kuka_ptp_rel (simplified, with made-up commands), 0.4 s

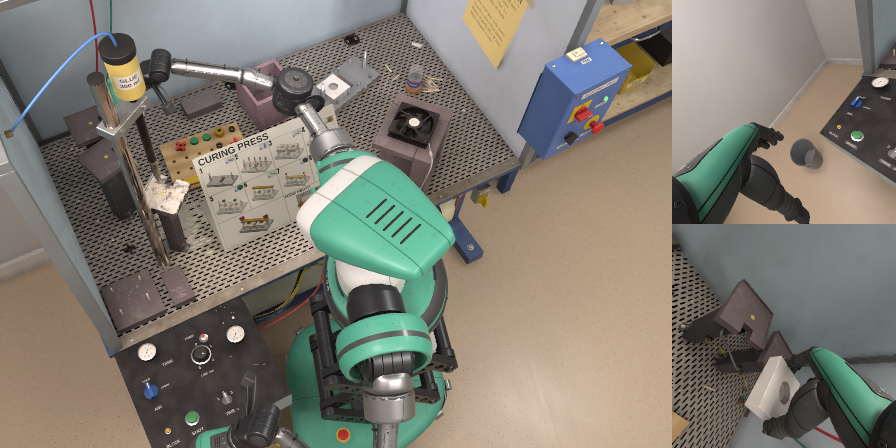R joints 104 77 -85 70 82 -56 -34, 577 -617 300, 15 -45 -88, 95 31 0, 77, tips 15 2 125, 23 97 127, 6 90 125, -10 41 57, -22 41 51. L joints 12 55 18 137 56 -99 29, 410 314 255, 0 0 -100, -100 0 0, 96, tips 15 12 123, 21 -106 124, 4 -106 125, -13 -107 122, -28 -104 102. Torso joints 244. Base. Camera 279 691 1758, -12 -50 -86, -99 17 4

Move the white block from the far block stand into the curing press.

R: PTP_REL {A1 -1.61, A2 17.10, A3 2.17, A4 16.26, A5 -2.06, A6 -1.29, A7 5.28}
R: GRIP(61.8)
L: PTP_REL {A1 0.01, A2 0.01, A3 0.01, A4 0.09, A5 0.01, A6 -0.05, A7 0.06}
